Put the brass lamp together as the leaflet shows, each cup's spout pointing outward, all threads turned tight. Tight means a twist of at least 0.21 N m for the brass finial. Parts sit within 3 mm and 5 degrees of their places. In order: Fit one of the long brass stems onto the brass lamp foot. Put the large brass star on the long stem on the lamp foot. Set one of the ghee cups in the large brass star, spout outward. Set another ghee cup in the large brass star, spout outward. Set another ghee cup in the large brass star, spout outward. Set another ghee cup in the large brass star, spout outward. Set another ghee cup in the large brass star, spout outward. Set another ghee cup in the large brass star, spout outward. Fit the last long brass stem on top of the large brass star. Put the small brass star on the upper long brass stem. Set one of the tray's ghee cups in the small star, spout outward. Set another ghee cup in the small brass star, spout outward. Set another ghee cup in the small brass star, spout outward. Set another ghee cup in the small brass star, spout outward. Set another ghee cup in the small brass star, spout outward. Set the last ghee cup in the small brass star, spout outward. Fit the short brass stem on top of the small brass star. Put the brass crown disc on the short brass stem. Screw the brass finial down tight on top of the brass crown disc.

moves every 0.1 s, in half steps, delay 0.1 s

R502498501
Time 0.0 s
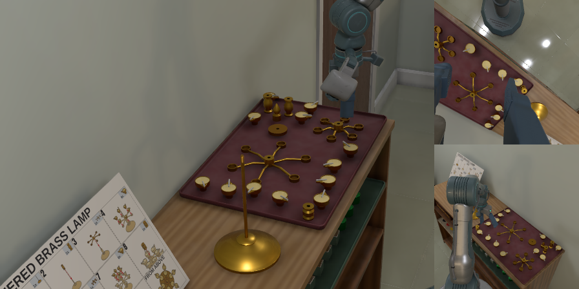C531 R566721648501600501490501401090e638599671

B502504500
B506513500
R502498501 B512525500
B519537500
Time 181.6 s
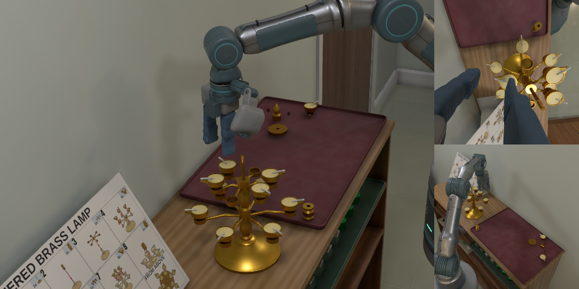C531 R492720612499600499564500423051e587643628

R522528613501480498500
R523528611501480498500
R523528611502480501500
R525528612502480501500
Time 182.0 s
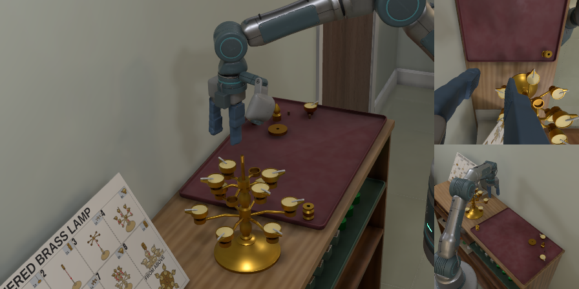C531 R496726635499600499575500434051e590640638

R523528611502480501500
R521530610503480499500
R524530609503480499500
R524528609502480501500
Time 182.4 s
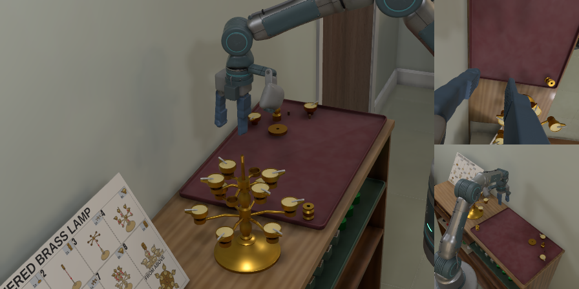C531 R501733657499600499584500446051e591639647

R524528609502480501500
R523528611503480499500
R523530611503478499500
R522530608502478501500
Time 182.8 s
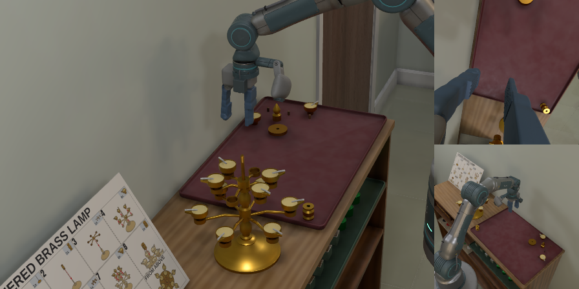C531 R505739680500600499591500459051e591641657

R522528606502480501500
R522528608502480501500
R524528609502480501500
R524530609503480499500
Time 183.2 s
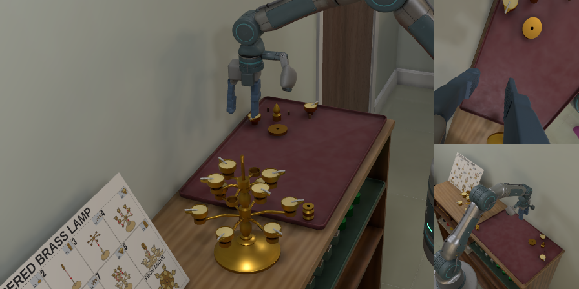C531 R510746702500600499596500474051e590646668

R522530606503480499500
R521532606502480501500
R523534605504480501500
R523540600504482501500
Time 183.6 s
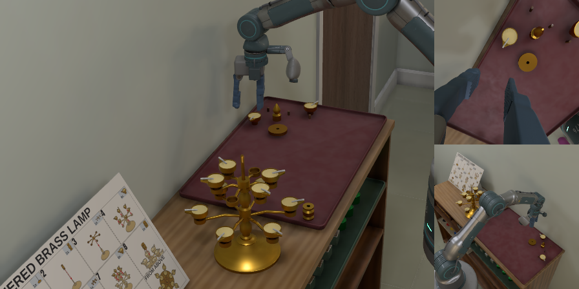C531 R514753725500600498599500488051e589653680

R520544591502484501500
R514542567502488501500
R509534540503492499500
R506518513
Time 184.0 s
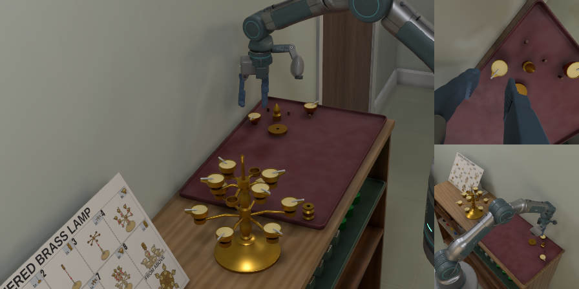C531 R518762742500600499600500499051e588662689

hold
hold
hold
R501498498
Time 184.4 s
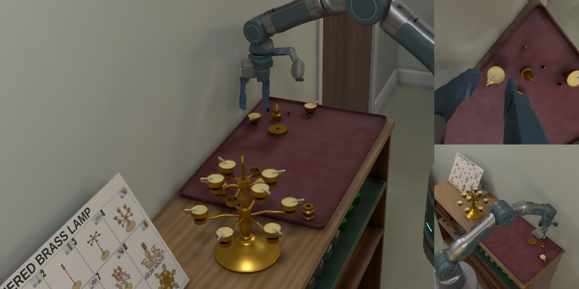C531 R518764743500600500600500500051e588662689

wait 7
R502496494
R500496494
hold
hold
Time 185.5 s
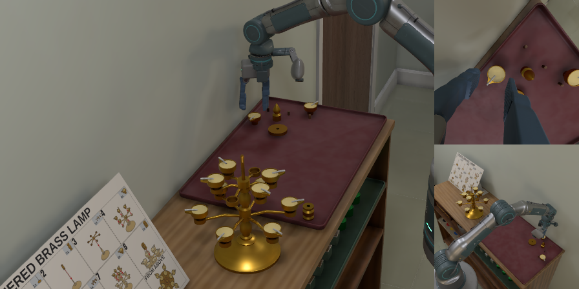C531 R518763742500600500600500499051e587662689

hold
R501516498
R501534498501502503500
R501546496
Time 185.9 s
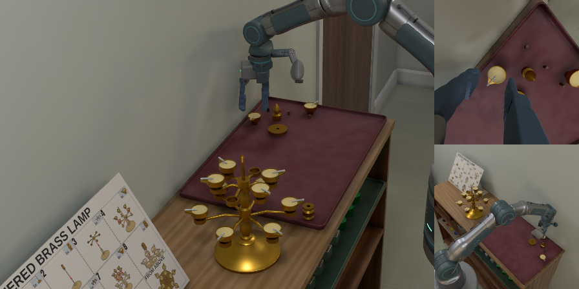C531 R517767742500600500600500499051e587663690

R501540498
R497530497
R494518498
hold
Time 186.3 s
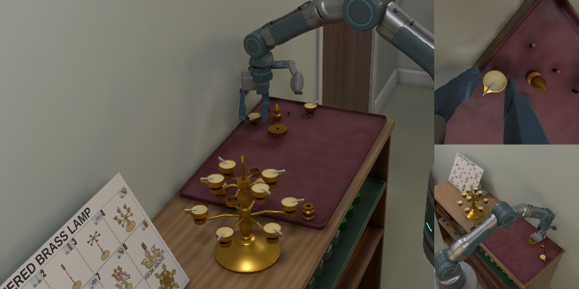C531 R517774742500600500600500499051e585667691

R501498498
R501496498500500500460
R501496498500500500460
R501498498500500500460
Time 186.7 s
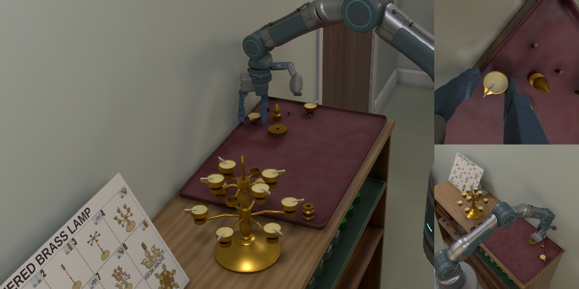C531 R516775742500600500600500499040e585667691

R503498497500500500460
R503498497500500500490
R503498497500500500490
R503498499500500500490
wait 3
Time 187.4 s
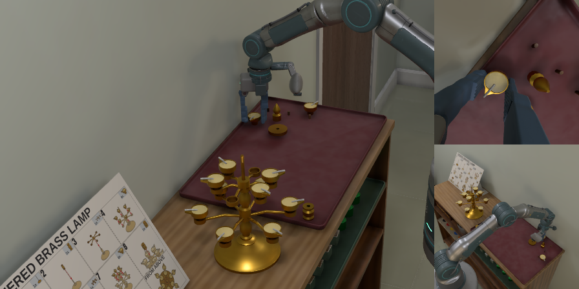C531 R516775742500600500600500499040e585667691

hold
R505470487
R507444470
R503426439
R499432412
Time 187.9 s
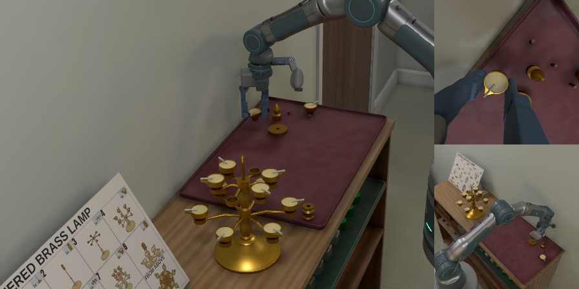C531 R517766737499600500600501498041e587660686

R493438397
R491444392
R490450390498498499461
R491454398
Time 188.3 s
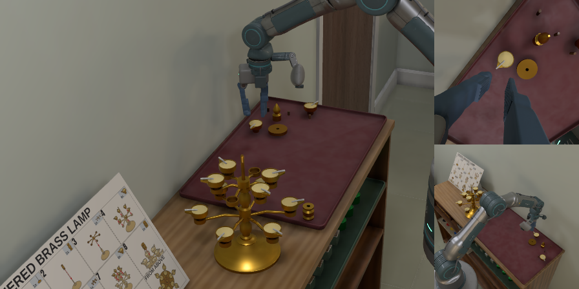C531 R514754713499600501600501499030e590648673

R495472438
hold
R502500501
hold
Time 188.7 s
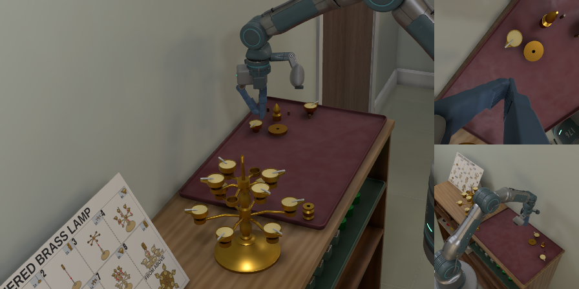C531 R514752708500600500600500499000e591646669

hold
R505506515500502500540
R508516537500506500540
R511528562500508500540
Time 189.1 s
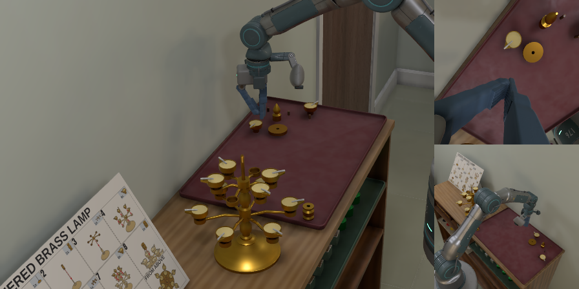C531 R515753711500600500600500497012e590647672

R512534571500510500535
R513534573502510501500
R512530566502510501500
R509522550
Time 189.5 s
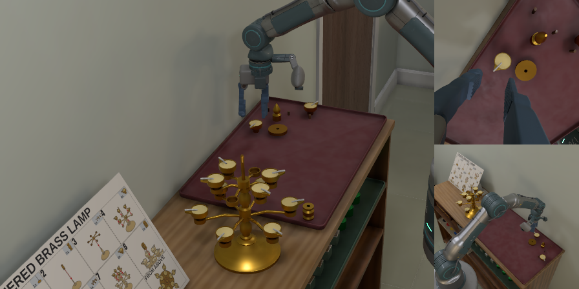C531 R517761726500600500600500491047e589653680

R507516533500504500500
R505506515
R503500503502502501500
hold
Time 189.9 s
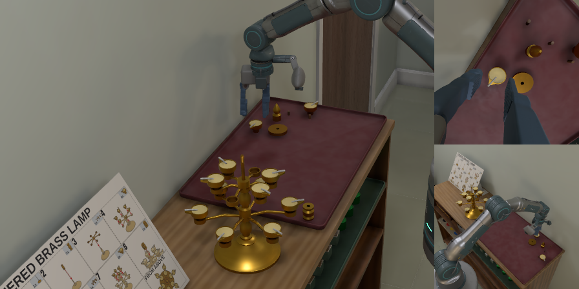C531 R517763731500600500599500489047e588656683

hold
hold
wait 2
R502514501
R504534501
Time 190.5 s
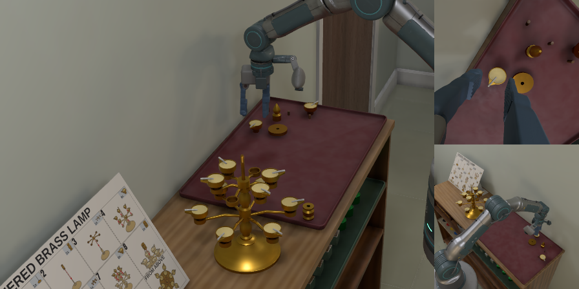C531 R517764731500600500599500488047e588656683

R504546501
R503542499
R499530497500500500500
R496520499
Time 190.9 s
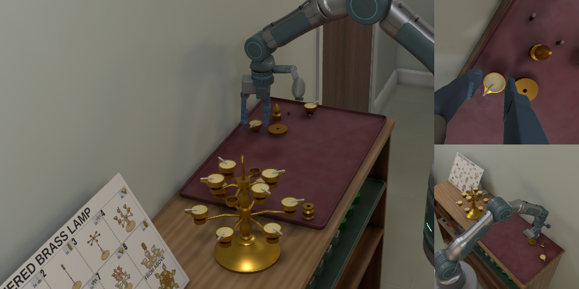C531 R517774731500600500599500488047e586660685

hold
R501500498
hold
R503496499500500500460
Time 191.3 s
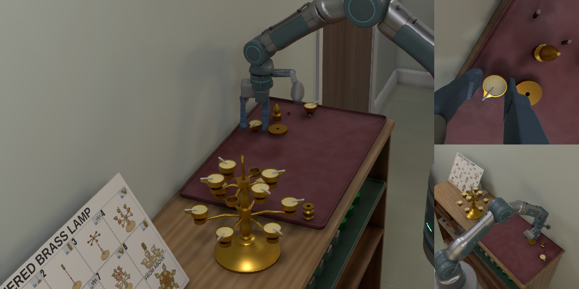C531 R517774731500600500599500488047e585661685

R503496499500500500460
R503498499500500500460
R501498496500500500460
hold
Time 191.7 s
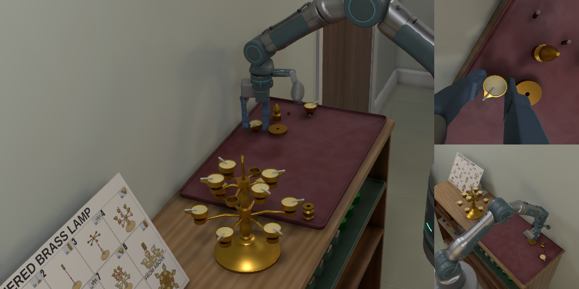C531 R517774731500600500599500488040e585661685

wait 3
R500472487500508500500
R500448472500518500500
R495432445500538500500
R493440421500554500500
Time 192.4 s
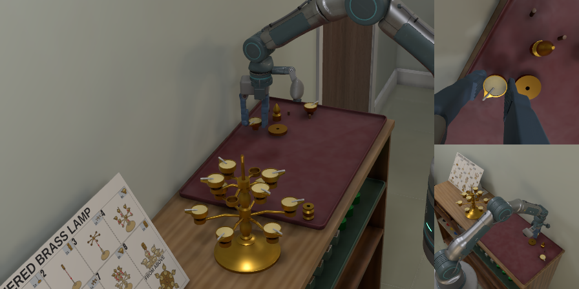C531 R517768728500600500598500480040e587656681

R490446407500564500500
R491454405498566499500
R491458405497566501500
R491462405497566501500
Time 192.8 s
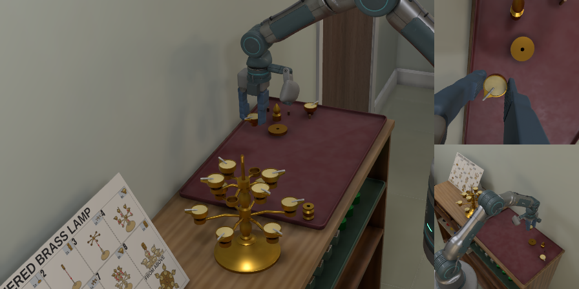C531 R514758710501600501579500438040e589648670

R491460405497568501500
R491462405498568499500
R491464405498566499500
R491464405500566500500
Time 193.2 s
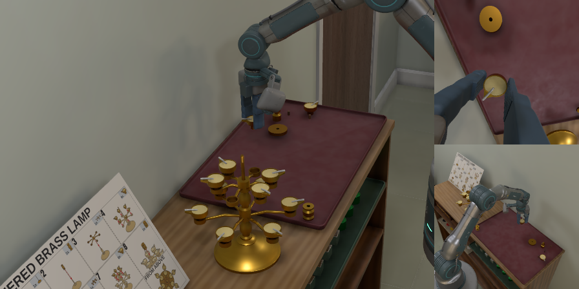C531 R512751691500600500541500409040e591642660

R492464405499566502500
R491462405497566501500
R491462405497566501500
R490464407498568499500
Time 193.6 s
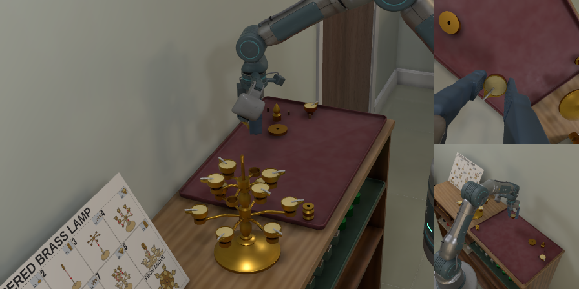C531 R509744671500600500495500400040e593638651

R491464405498568499500
R490464407499566502500
R492464405499566502500
R492464405497566501500
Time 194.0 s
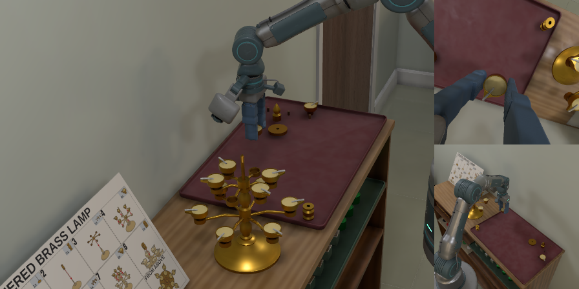C531 R507737652500600501449501414040e595636642

R490464407498566499500
R489464409498566499500
R492464407500568500500
R494464408499566502500
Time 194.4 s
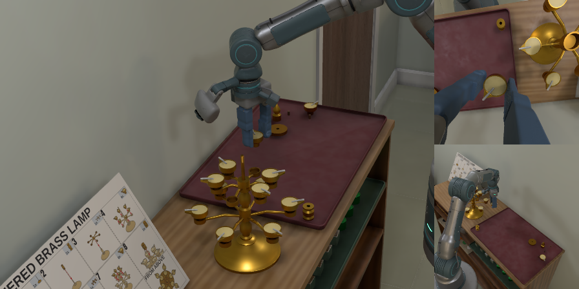C531 R504730633501600501415501447040e594636635

R493464410499564502500
R493468416498560499500
R493474433498550499500
R496482454498534499500
